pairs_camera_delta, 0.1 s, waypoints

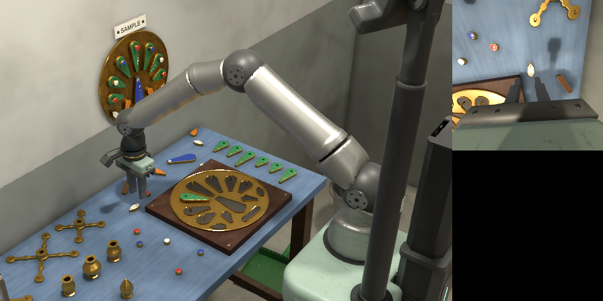R -246 114 1748, 0 83 55, -75 -36 56, 29. Camera 1124, 0 -83 -55

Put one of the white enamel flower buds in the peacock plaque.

position x=-11 y=+12 z=+8 rotation rx=+0.0 ry=+1.7 rz=+1.4
